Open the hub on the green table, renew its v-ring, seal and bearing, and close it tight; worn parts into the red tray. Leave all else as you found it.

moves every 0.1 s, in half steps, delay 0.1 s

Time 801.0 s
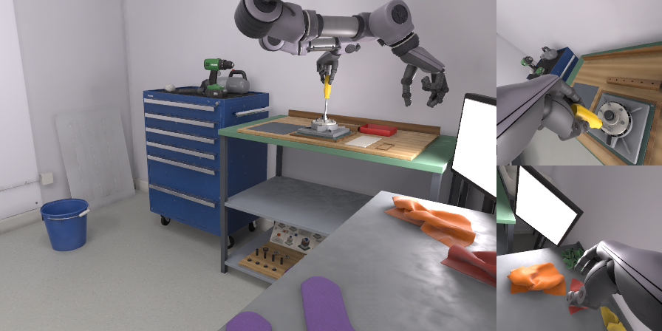C517 R614530502500600500600500498041t515519624i523575626m505575625r489540566l473538559e509480490 L591533696494600498523500403020t515472624i522436625m505438625r488457556l472460550e525490647

L497506497500626500500
L495506496498624499500
L495506496498620499500
L497506497499624497500
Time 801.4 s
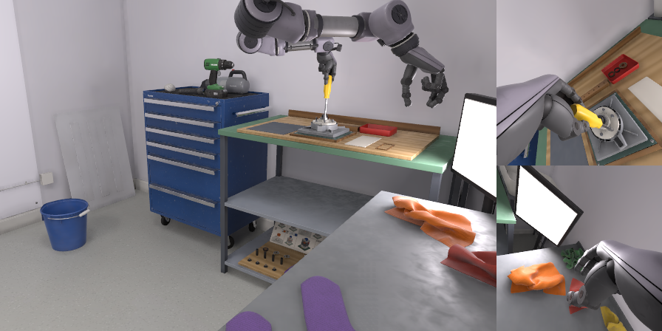C517 R614530502500600500600500498041t515519624i523575626m505575625r489540566l473538559e509480490 L591534696494600503438499421020t515472624i522436625m505438625r488457556l472460550e503492650

L495506498498624499500
L495506498498622499500
L495506498498624499500
L494506499497624501500
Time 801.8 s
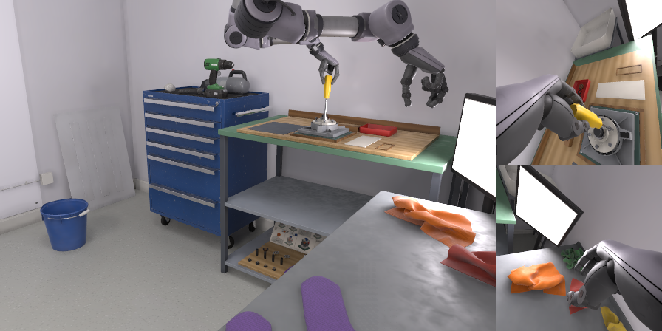C517 R614530502500600500600500498041t515519624i523575626m505575625r489540566l473538559e509480490 L591534695499600507400499500020t515472624i522436625m505438625r488457556l472460550e489486672

L493506501496620500500
L495506502496622500500
L495506502497622501500
L496506500497622501500
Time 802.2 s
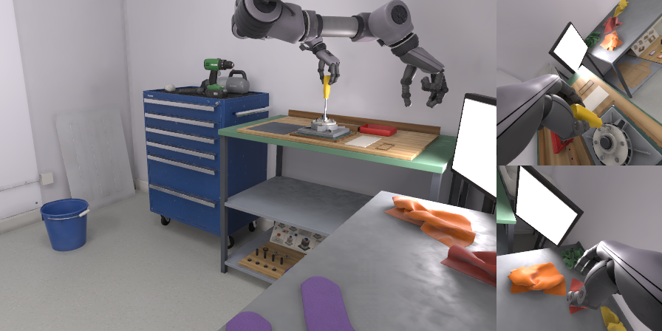C517 R614531503500600500600500498041t515519624i523575626m505575625r489540566l473538559e509480490 L591534696504600505436499577020t515472624i522436625m505438625r488457556l472460550e496476693

L497506501497624501500
L497506501498614504500
L499504497498576504500
L497504497
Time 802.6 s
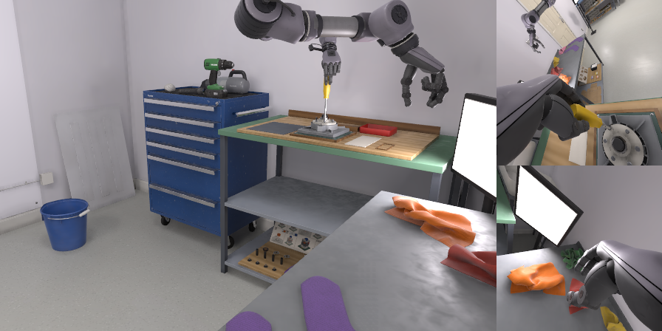C517 R614530502500600500600500498041t515519624i523575626m505575625r489540566l473538559e509480490 L591534696507600500515499599020t515472624i522436625m505438625r488457556l472460550e520477689

hold
hold
L498500499
L498494499500492500500
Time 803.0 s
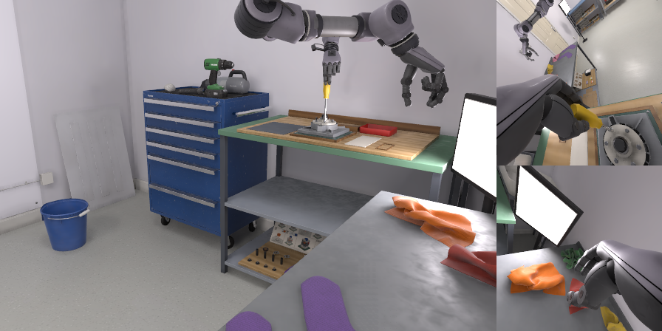C517 R614530502500600500600500498041t515519624i523575626m505575625r489540566l473538559e509480490 L591534696506600499520500598020t515472624i522436625m505438625r488457556l472460550e524478688

L500494500500452500500
L502498501500406500500
L500500500500382500500
L501500498500378500500
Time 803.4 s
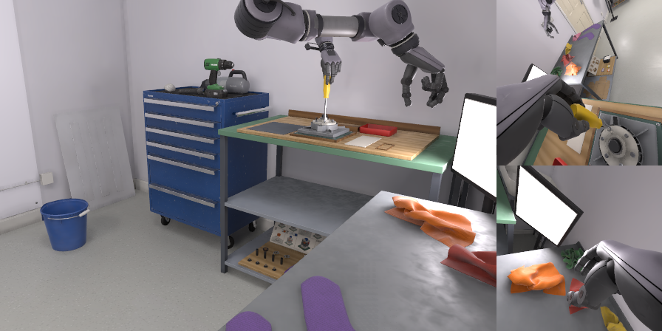C517 R613530502500600500600500498041t515519624i523575626m505575625r489540566l473538559e509480490 L590533696505600503475498597020t515472624i522436625m505438625r488457556l472460550e513477692

L502498496499378497500
L502498496500378496500
L502498496500378496500
L503498497501378498500m500514493
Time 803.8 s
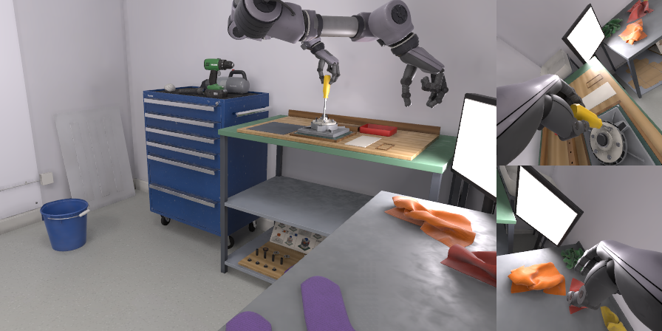C517 R613530502500600500600500498041t515519624i523575626m505575625r489540566l473538559e509480490 L591533696501600505409498541020t515472624i522436625m505438625r488457556l472460550e492477691

L504498500501378498500
L504500502503378499500
L502500501503376499500
L502500501504374500500
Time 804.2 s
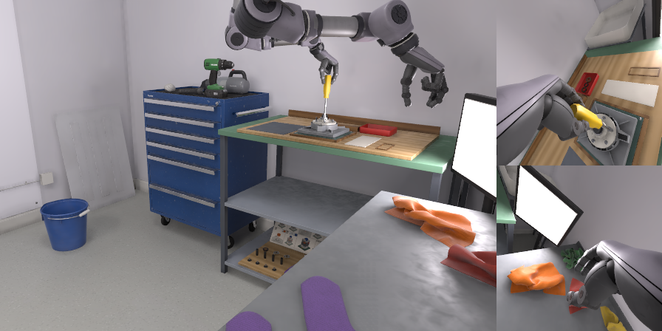C517 R613530502500600500600500498041t515519624i523575626m505575625r489540566l473538559e509480490 L591533696497600503410498455020t515472624i522436625m505438625r488457556l472460550e490488667

L502498501504376502500
L502498501504380502500
L503498503504380502500
L502498501501376503500
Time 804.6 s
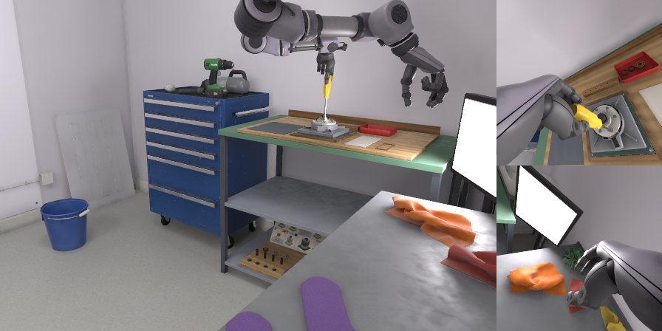C517 R613530502500600500600500498041t515519624i523575626m505575625r489540566l473538559e509480490 L591533696495600500479499402020t515472624i522436625m505438625r488457556l472460550e508492648

L502498501501374503500
L499496502501384503500
L499496502501426503500
L499496502
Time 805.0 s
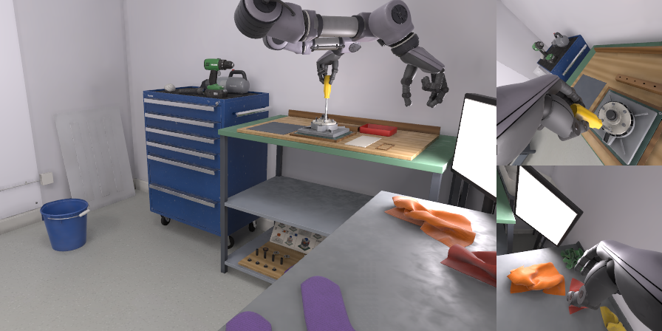C517 R614530502500600500600500498041t515519624i523575626m505575625r489540566l473538559e509480490 L591533696497600496559499419020t515472624i522436625m505438625r488457556l472460550e529489648

hold
L500500500501500503500
hold
hold
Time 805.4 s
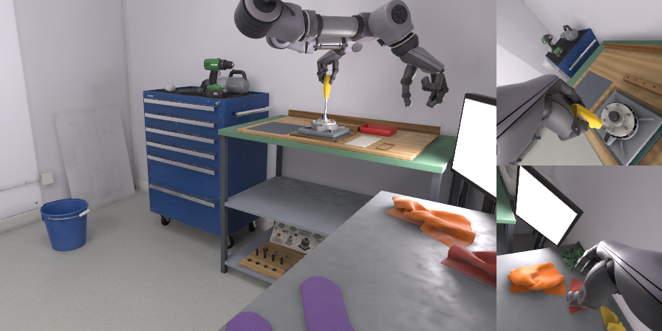C517 R614530502500600500600500498041t515519624i523575626m505575625r489540566l473538559e509480490 L591533696496600497563500422020t515472624i522436625m505438625r488457556l472460550e532488650

L499500502
L499504502
L497506501
L498506499501508498500
L499506497501550498500
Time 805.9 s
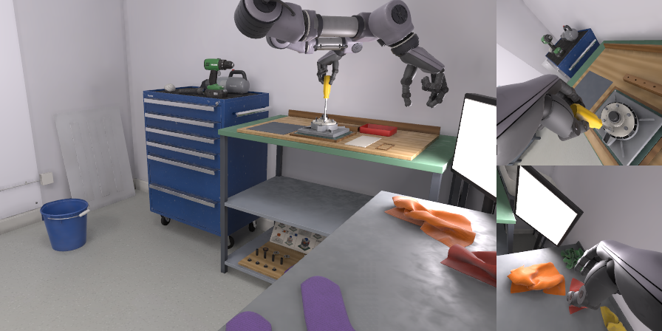C517 R614530502500600500600500498041t515519624i523575626m505575625r489540566l473538559e509480490 L591534697496600497563500422020t515472624i522436625m505438625r488457556l472460550e532488650

L500506496500594500500
L498506495499616502500
L497506497500622500500
L497506497501622498500
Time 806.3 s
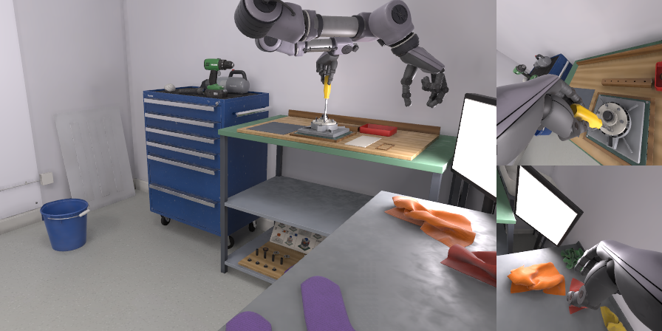C517 R614530502500600500600500498041t515519624i523575626m505575625r489540566l473538559e509480490 L591534696494600499511500401020t515472624i522436625m505438625r488457556l472460550e519491646

L496506494498622499500
L496506494498624499500
L495506496499622497500
L495506496498622499500
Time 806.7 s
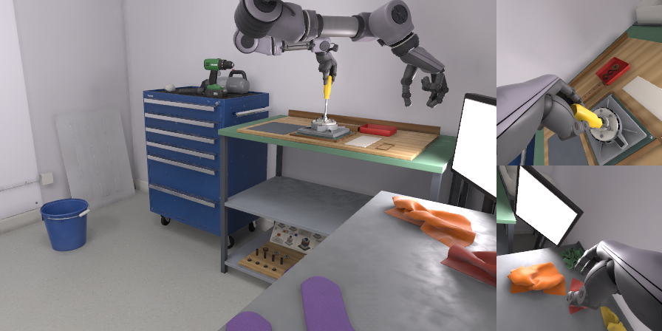C517 R614530502500600500600500498041t515519624i523575626m505575625r489540566l473538559e509480490 L591534696496600504429500429020t515472624i522436625m505438625r488457556l472460550e498492654

L495506498498622499500
L496506500498624499500
L494506499497624501500
L496506500497624501500
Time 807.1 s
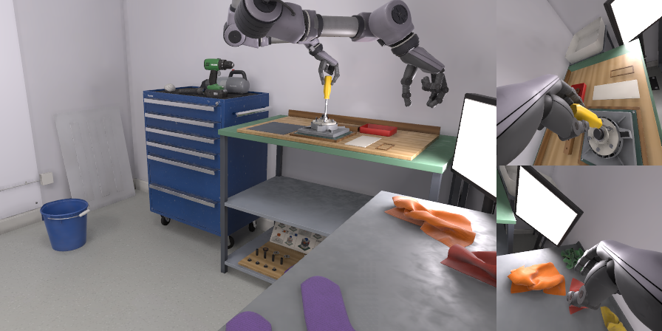C517 R613530502500600500600500498041t515519624i523575626m505575625r489540566l473538559e509480490 L591534696500600506401500510020t515472624i522436625m505438625r488457556l472460550e488483679

L495506502497624501500
L495506502497624501500
L495506502497620503500
L497506501497622503500
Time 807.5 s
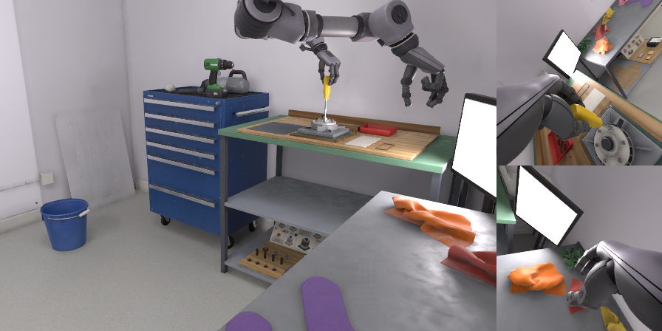C517 R614531502500600500600500498041t515519624i523575626m505575625r489540566l473538559e509480490 L591534696505600505446499584020t515472624i522436625m505438625r488457556l472460550e501476694

L497504501497618503500
L498498499498572504500
L498494499499520502500
L498494499501456503500
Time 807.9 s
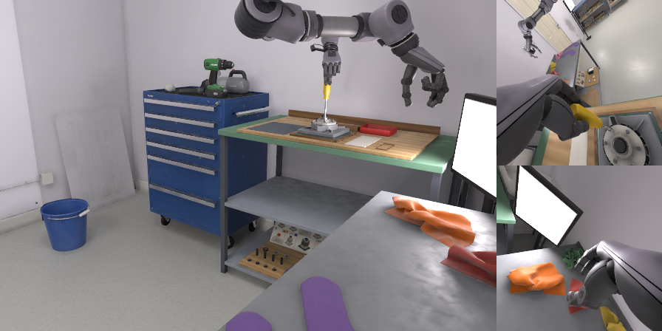C517 R614530502500600500600500498041t515519624i523575626m505575625r489540566l473538559e509480490 L591534696506600499518500598020t514472624i522436625m505438625r488457556l472460550e523478688

L500496500502406501500
L498500499500384500500
L499500497498376499500
L502500496499376497500
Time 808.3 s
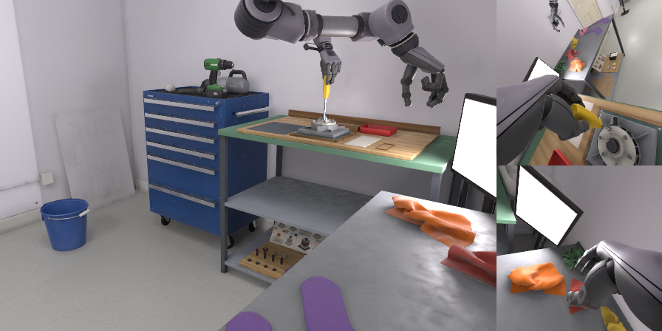C517 R613530502500600500600500498041t515519624i523575626m505575625r489540566l473538559e509480490 L590534696504600503465499594020t514472624i522436625m505438625r488457556l472460550e507476694

L502498496499378497500
L504498495500380496500
L503498497502380496500
L503498499503378499500
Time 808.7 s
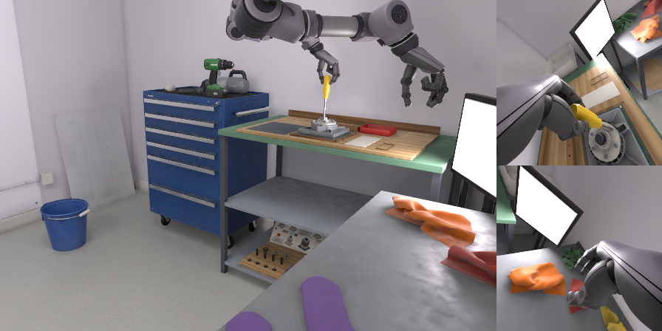C517 R613530502500600500600500498041t515519624i523575626m505575625r489540566l473538559e509480490 L591534696500600504405499530020t514472624i522436625m505438625r488457556l472460550e489479687

L502498501503378499500
L504500500503378499500
L502500501503376499500
L504498502504374502500
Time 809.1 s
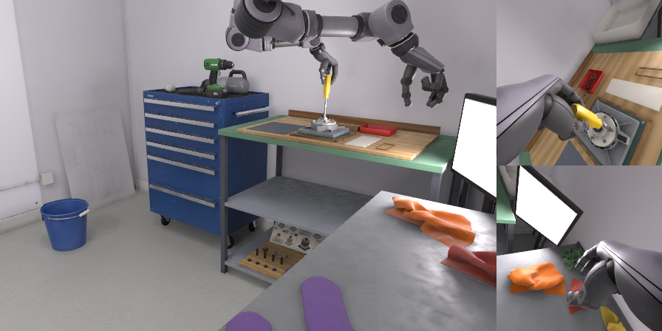C517 R613530502500600500600500498041t515519624i523575626m505575625r489540566l473538559e509480490 L591534696497600503416499446020t514472624i522436625m505438625r488457556l472460550e493490660

L501498503504378502500
L504498502504378502500
L502498501501380503500
L501498503501376503500t507463484i498524490m500514494
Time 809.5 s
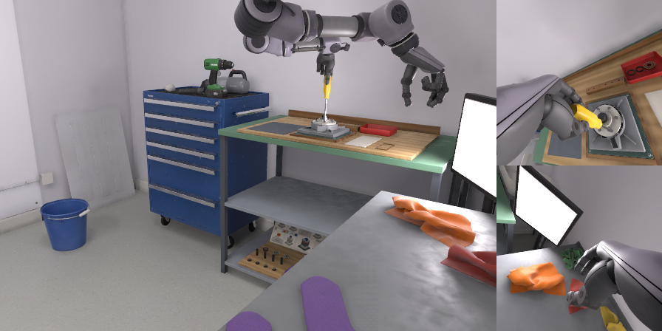C517 R613530502500600500600500498041t515519624i523575626m505575625r489540566l473538559e509480490 L591534696496600500490499400020t514472624i522436625m505438625r488457556l472460550e513492646

L498496504503384503500
L499496502503426503500
L500496500501472503500
hold
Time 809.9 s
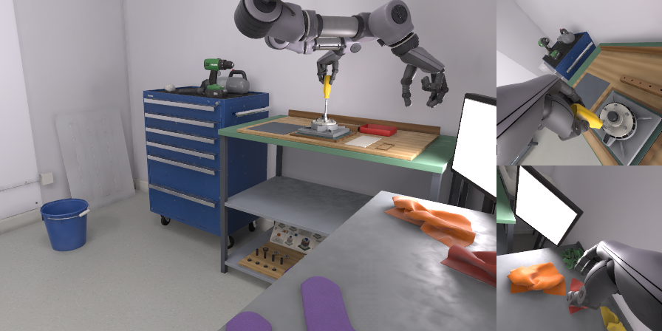C517 R614530502500600500600500498041t515519624i523575626m505575625r489540566l473538559e509480490 L591533697496600497561500421020t515472624i522436625m505438625r488457556l472460550e532488649

hold
hold
L498502499
L497504497
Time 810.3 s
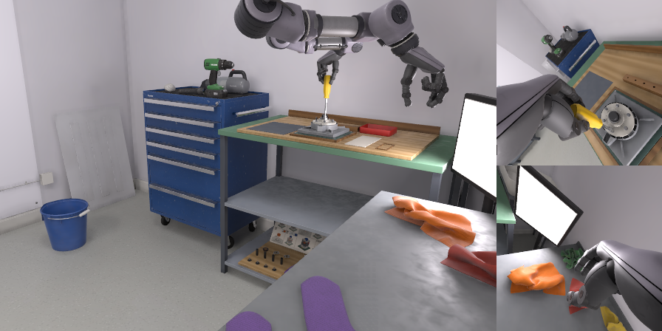C517 R614530502500600500600500498041t515519624i523575626m505575625r489540566l473538559e509480490 L591533696496600497563500422020t515472624i522436625m505438625r488457556l472460550e532488649

L497506497
L497506497500508500500
L498506499498548499500
L501506498498594499500
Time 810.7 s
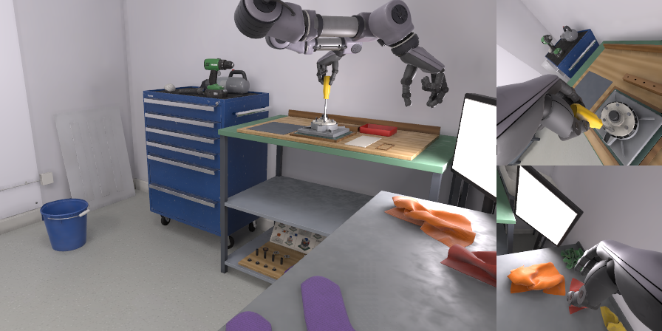C517 R614530502500600500600500498041t515519624i523575626m505575625r489540566l473538559e509480490 L590534696496600497561501421020t515472624i522436625m505438625r488457556l472460550e531488649

L499506497500616500500
L500506496500624500500
L500506496500624500500
L497506497499624497500
